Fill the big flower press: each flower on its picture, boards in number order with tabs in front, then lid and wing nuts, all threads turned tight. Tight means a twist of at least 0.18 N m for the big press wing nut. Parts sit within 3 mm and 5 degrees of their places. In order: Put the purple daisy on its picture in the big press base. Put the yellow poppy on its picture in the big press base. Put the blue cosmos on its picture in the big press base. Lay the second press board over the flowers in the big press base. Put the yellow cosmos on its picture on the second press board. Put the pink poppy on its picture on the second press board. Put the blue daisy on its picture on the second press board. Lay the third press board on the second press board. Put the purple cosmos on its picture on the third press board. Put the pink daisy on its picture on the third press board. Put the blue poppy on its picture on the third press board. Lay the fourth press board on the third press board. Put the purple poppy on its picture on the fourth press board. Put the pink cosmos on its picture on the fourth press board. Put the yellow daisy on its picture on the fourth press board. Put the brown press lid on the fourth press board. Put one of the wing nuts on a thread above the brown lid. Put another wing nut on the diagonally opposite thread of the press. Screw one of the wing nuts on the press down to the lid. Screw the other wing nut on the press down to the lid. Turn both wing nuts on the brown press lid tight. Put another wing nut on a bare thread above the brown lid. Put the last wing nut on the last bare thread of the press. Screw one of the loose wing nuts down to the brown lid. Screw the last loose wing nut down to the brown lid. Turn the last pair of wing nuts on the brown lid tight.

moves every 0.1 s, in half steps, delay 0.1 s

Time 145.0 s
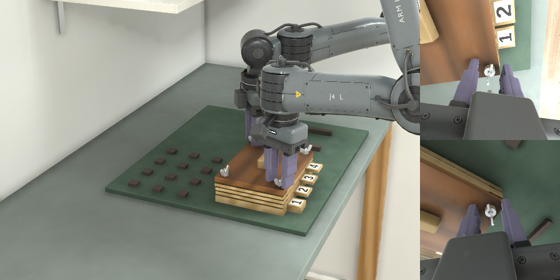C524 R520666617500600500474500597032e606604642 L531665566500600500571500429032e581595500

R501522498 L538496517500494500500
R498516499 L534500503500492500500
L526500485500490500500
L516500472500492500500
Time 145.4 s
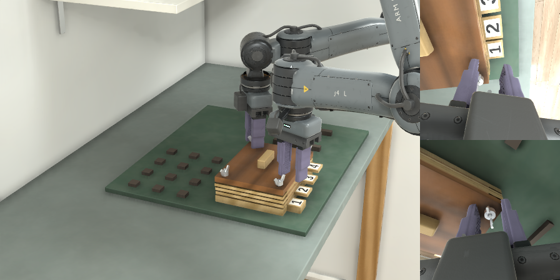C524 R520667617500600500474500597032e606604641 L538663568500600500574500433032e576592492

L508500467500492500500
L492500464500490500500
L478500465500492500500
L466500466498492499500
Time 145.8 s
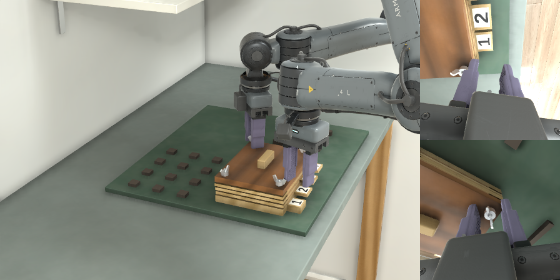C524 R520667617500600500474500597032e605604642 L538664561500600500578500438032e579589488

L461500472500490500500
L468500491500492500500
L472500508499492502500
L481500526499490502500
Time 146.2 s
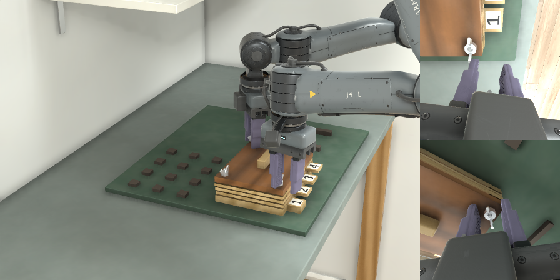C524 R520667617500600500474500597032e605604642 L532664557500600501582500442032e586591495

L487500534499492502500
L503498539500492500500
L516498540500492500500
L530498542502492501500
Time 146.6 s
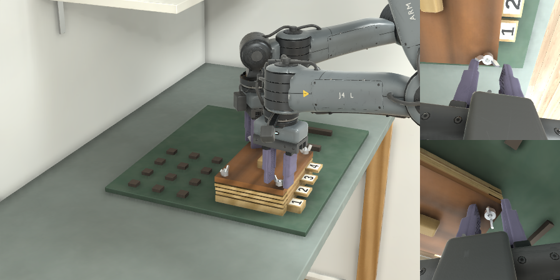C524 R520667617500600500474500597032e605604642 L530664564500600500586500449032e582594500

L537500534500492500500
L535500512500492500500
L531500492501490498500
L524500476501492498500
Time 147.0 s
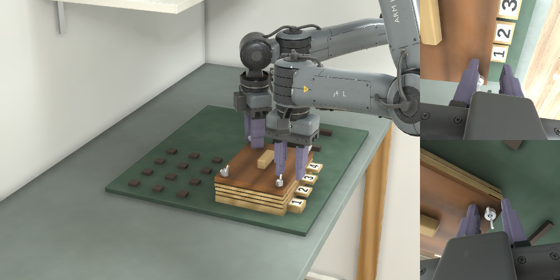C524 R520667617500600500474500597032e605604641 L536664570499600500589500453032e576594495

L518502470500492500500
L500502463500492500500
L487500460500492500500
L478500458498490499500
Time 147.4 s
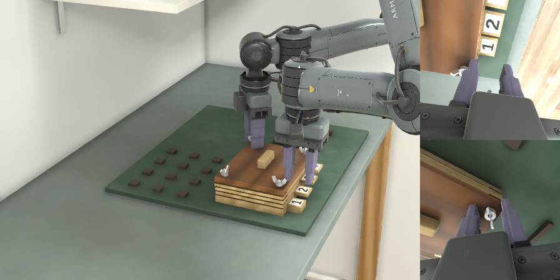C524 R520667617500600500474500597032e605604641 L539664563500600501592501460032e577589487

L470500461498490499500
R503514500 L470500482500492500500
L470500504499492502500
L473500519499490502500
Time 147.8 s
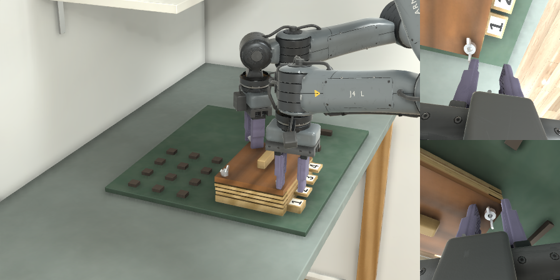C524 R520667617500600500474500597032e605604641 L533664558500600500594500466031e585590493

R503514500500500500500 L478500529500490500500
L493498536500492500500
L509498542499492502500
L520500547500492500500
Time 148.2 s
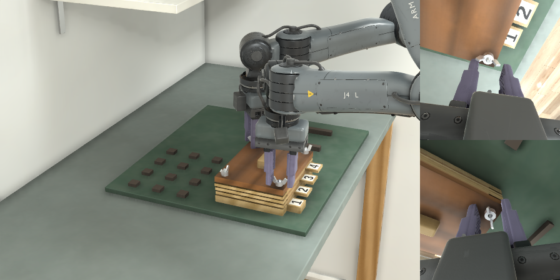C524 R520667617500600500474500597032e605604641 L530664563501600500596499472032e585593499

L527500542500492500500
L530500523502492501500
L530500499500492500500
L529500485501492498500
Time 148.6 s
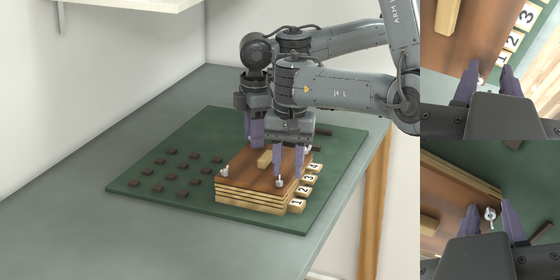C524 R520667617500600500474500597032e605604641 L536664571499600500598501479032e576594494

L525500474501492498500
L513502464500492500500
L498502459500490500500
L488500453498490499500
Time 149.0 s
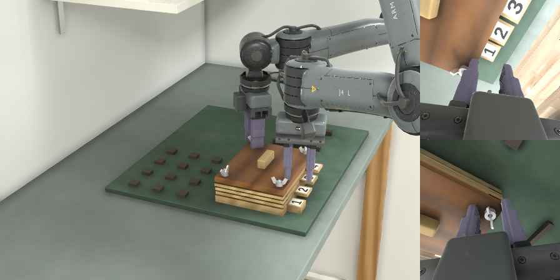C524 R520667617500600500474500597032e605604641 L539664566499600500599501485032e576590487

L483500456498492499500
L476500476500492500500
L470500495500492500500
L470500511499490502500
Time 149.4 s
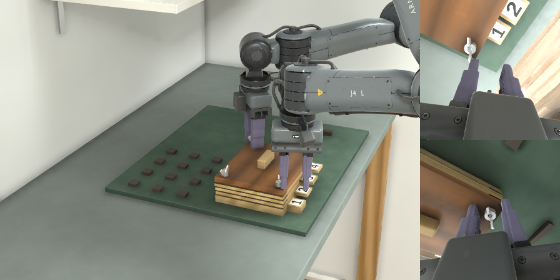C524 R520667617500600500474500597032e605604641 L535664559500600501600500492031e586589492

L473500522499490502500
L481500534500492500500
L496500541500492500500
L499498528
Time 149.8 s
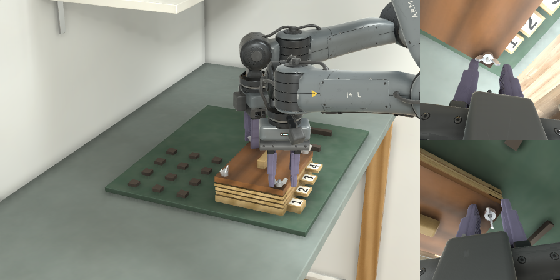C524 R520667617500600500474500597032e605604641 L531664564501600500600499499032e583593498

hold
L503500500
hold
L503500503
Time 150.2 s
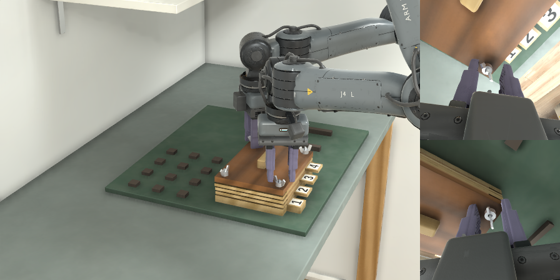C524 R520667617500600500474500597032e605604641 L531664567500600500600500500032e582594498

L507500522500496500500
L514502539500492500500
L523500528500492500500
L529500506500492500500
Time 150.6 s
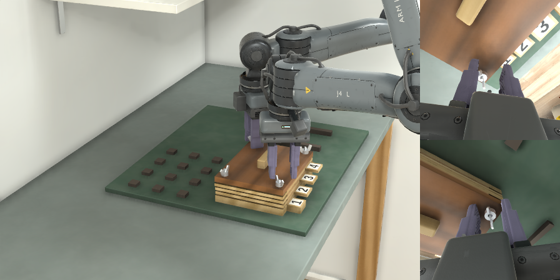C524 R520667617500600500474500597032e605604641 L532664571500600500600500503032e579595498

L531500492500492500500
L528500482500492500500
L521502470501492498500
L510502458501492498500
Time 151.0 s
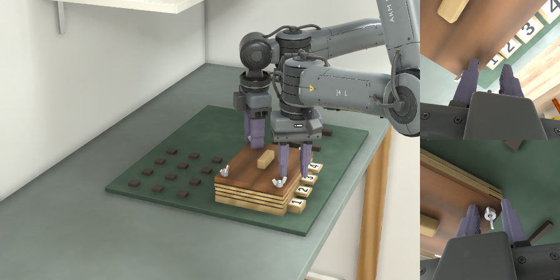C524 R520667617500600500474500597032e605604641 L539664570499600500600501510032e575592490

L501502450498492499500
L492500451497490500500
L482500472500490500500
L472500489500492500500
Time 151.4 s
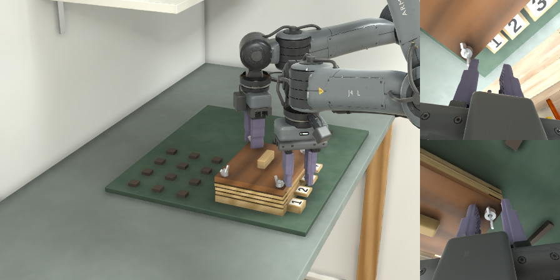C524 R520667617500600500474500597032e605604641 L538664561500600500599500516032e582588487

R503514500 L468500504500492500500
L467500514499490502500
L475500529499490502500
R501510498 L484500537500492500500
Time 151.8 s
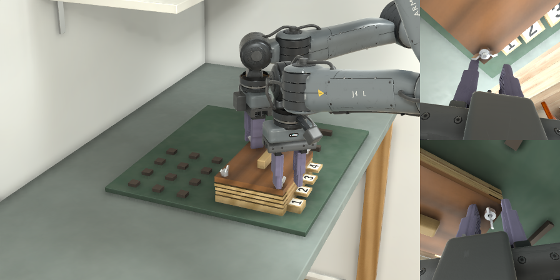C524 R520667617500600500474500597032e605604641 L532664562500600500598500522032e585590494

R499492502 L488504529
R490474505 L491510511
R469474502500496500500 L494518500
R456490505500494500500 L497524500
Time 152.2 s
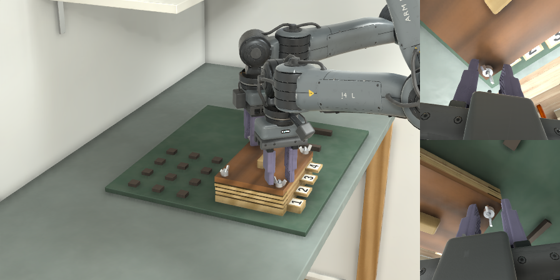C524 R518664617500600500474500596032e603604642 L530666567500600500597500526032e581594498

R465498512500492500500 L498518499
R485500524500492500500
R501502533500492500500
R510502535500492500500
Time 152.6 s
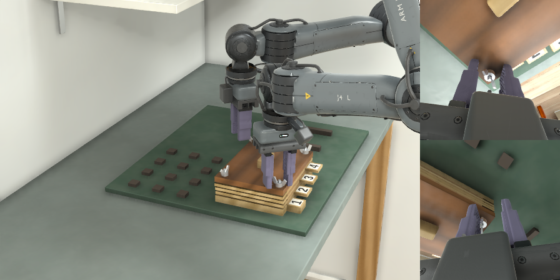C524 R512663620500600500468500595033e599604641 L529667567500600500597500526033e580594497

R523500528500490500500
R537500519502490501500
R546500514502492501500
R550502506500492500500
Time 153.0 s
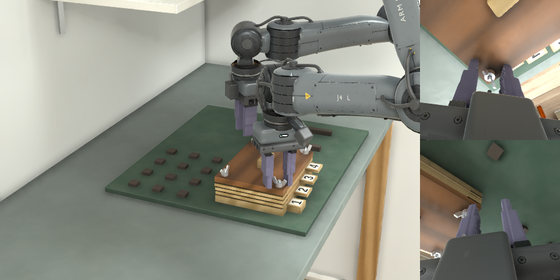C524 R516663625500600500462500593032e605604643 L529667567500600500597500526032e580594497

R535502490500492500500
R518500476501492498500
R503500469500490497500
R493500465498490499500
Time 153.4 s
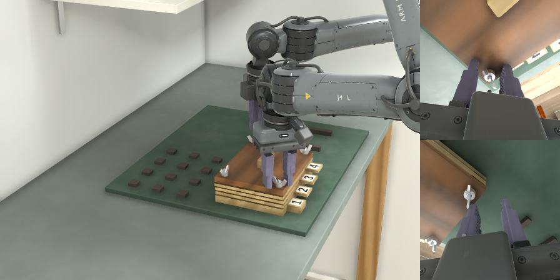C524 R524664623500600500456500590032e611604645 L529667567500600500597500526032e580594497

R479500469500492500500
R466500476500492500500
R452498482499492502500
R450498488499492502500
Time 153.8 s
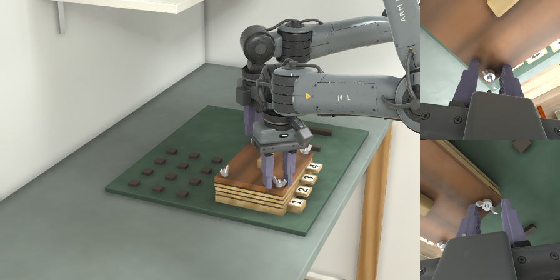C524 R518664617500600500450500586032e603604642 L529667567500600500597500526032e580594497

R464500505500492500500
R479500521500492500500
R492500530500492500500
R502500534500490500500
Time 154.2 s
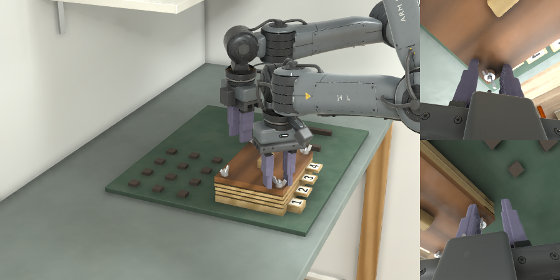C524 R511664618500600500445500584033e599604640 L529667567500600500597500526032e580594497

R517500533500490500500
R530502529500492500500
R542502525500492500500
R547502519501492498500
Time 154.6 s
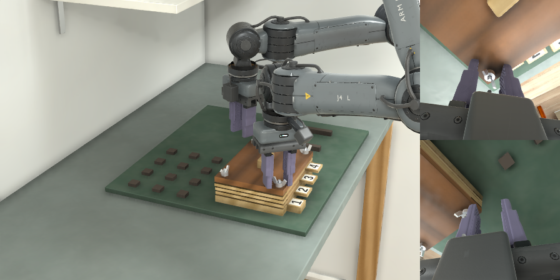C524 R515664625500600499439501579032e606604642 L529667567500600500597500526032e580594497

R535500499502492501500
R524500481500492500500
R513500469501490498500
R503500466501490498500
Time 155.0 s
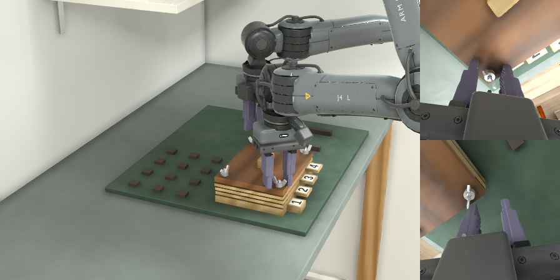C524 R522664624500600500434500575032e610604644 L529667567500600500597500526032e580594497

R488500465500492500500
R475500468497492500500
R480500480
hold
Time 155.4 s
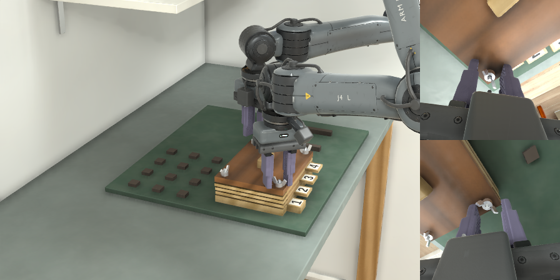C524 R519664618500600500430500571032e607604643 L529667567500600500597500526032e580594497

hold
hold
R479500490500496500500
R460500482500492500500
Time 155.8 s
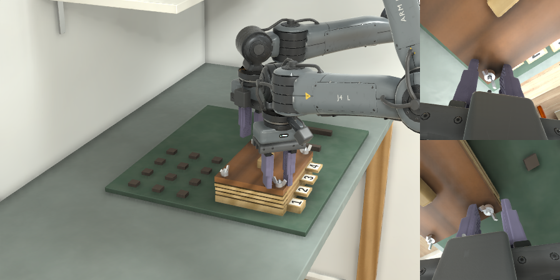C524 R518664616500600499429500570032e604604641 L529667567500600500597500526032e580594497

R460498494500492500500
R476500516500492500500
R484500528502492501500
R492500533502492501500
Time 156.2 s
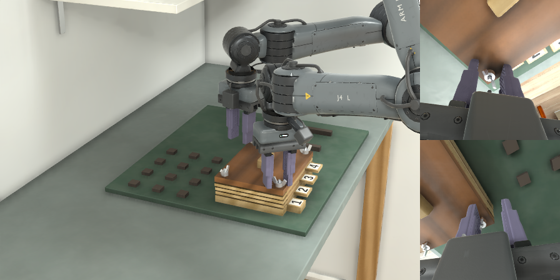C524 R511664616500600499425501566033e599604640 L529667567500600500597500526032e580594497

R508500536500492500500
R525502535500490500500
R535502536501492498500
R540500530501492498500
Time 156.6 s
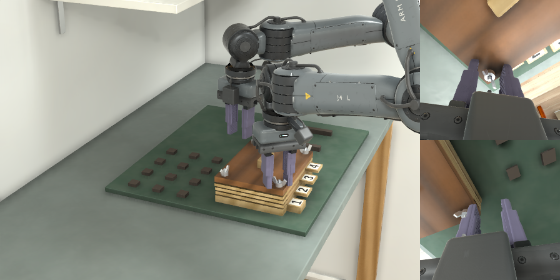C524 R513664624500600499420500561032e604604641 L529667567500600500597500526032e580594497

R535500509500490500500
R529502488500492500500
R519502474500492500500
R513502466500490500500
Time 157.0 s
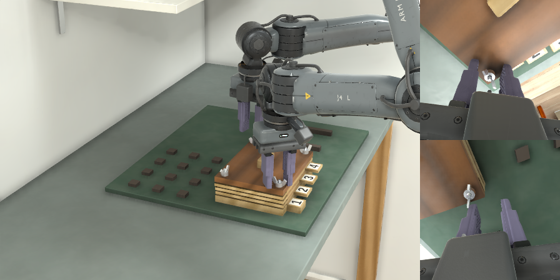C524 R519664625500600499417500556032e609604642 L529667567500600500597500526032e580594497

R499502462501490498500
R483500462501492498500
R467498461500492500500
R462500464499492502500
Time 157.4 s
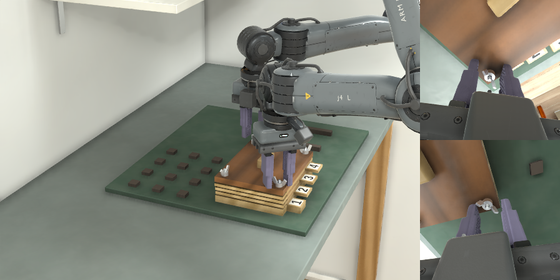C524 R519664617500600500414500550032e606604642 L529667567500600500597500526032e580594497

R465500486499492502500
R472500508500492500500
R478498523500492500500
R484498531500492500500
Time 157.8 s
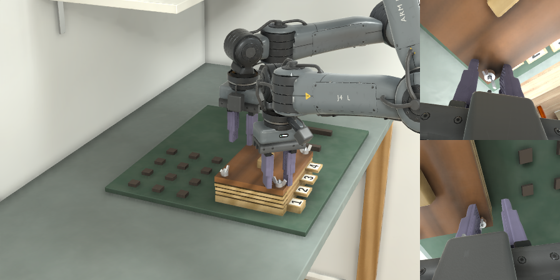C524 R512664613500600500411500545033e599604640 L529667567500600500597500526032e580594497

R500500537500492500500
R514502539500492500500
R526502544500492500500
R531502540500490500500
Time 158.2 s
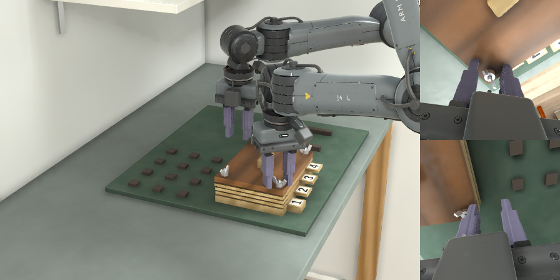C524 R512664622500600499408500539032e601604641 L529667567500600500597500526032e580594497

R531500516500490500500
R529500494500492500500
R527502481501492498500
R522502471501492498500
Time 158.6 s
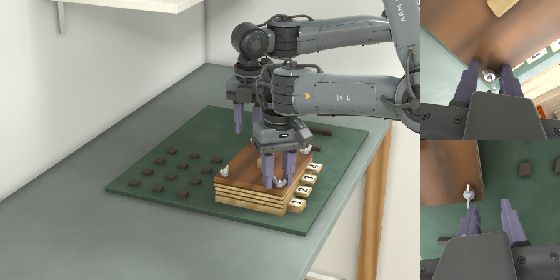C524 R518664624499600499405500532032e607604642 L529667567500600500597500526032e580594497

R507500464500492500500
R496500462500492500494 L503512500500500500494
R497506476500494500500 L504502495
R505512494500500500475 L506494490500502500475
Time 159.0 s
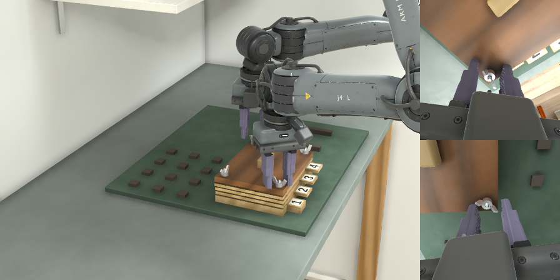C524 R519664617500600500403500526032e606604642 L529667567500600500597500526032e580594497

R507510504500516500500 L505492491500516500500
R502506504500534500500 L501496496500534500500
R500504503498556499500 L498498499500556500500
R500504503500574500500 L498498499499572502500
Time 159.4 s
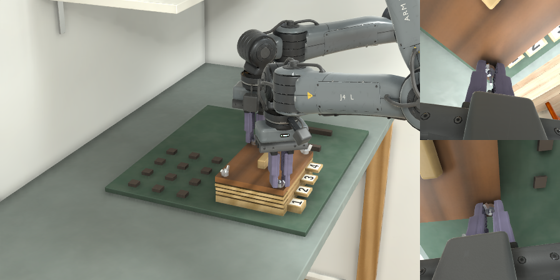C524 R520666617500600500407500537013e607604642 L530666566500600500599500513013e581593497

R500504503500584500500 L498498499499582502500
R500504503500586500500 L498498499500584500500
R500504503501578498500 L498498499500576500500
R500504503500568497500 L498498499500566500500
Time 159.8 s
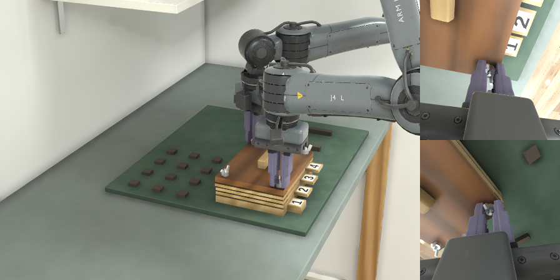C524 R520666617499600500450500587013e606604642 L530666566500600500586500449013e577595499

R500504503498558499500 L498498499499556502500
R502504501500546500500 L500498500499546502500
R502504501500536500500 L500498500500536500500
R502504501500526500500 L502498501500524500500e488504505
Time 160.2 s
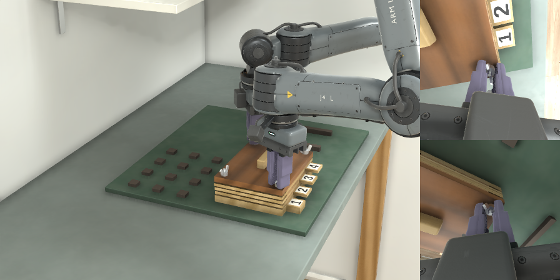C524 R520666617500600500486500599013e606604642 L529666566500600500561500421013e574596499

R502504501500516500500 L503498500500514500500
hold
hold
R501500498500500500500 L501500498500500500500
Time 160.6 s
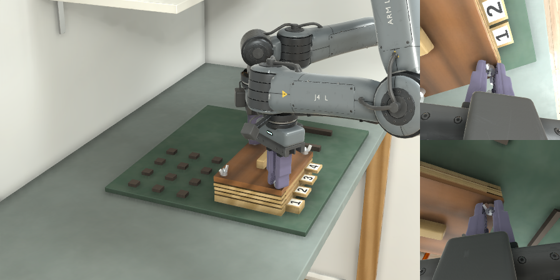C524 R520666617499600500493500600013e606604642 L529666565500600500555500417013e573597499

hold
hold
hold
R501500498500500500500 L501500498500500500500
hold
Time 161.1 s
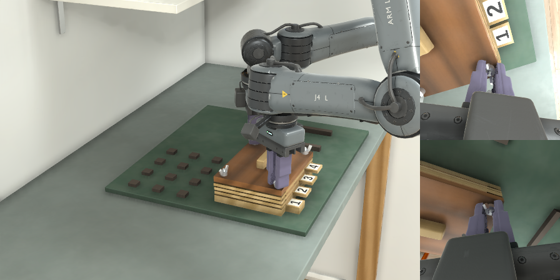C524 R520666617499600500492500600013e606604643 L529666565500600500556500417013e573597499

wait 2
R501500498500500500515 L501500498500498500515
R502502501498490499500 L503498500500488500500
R502502501498478499500 L504498501500478500500
R502502501498482499500 L503498500500482500500
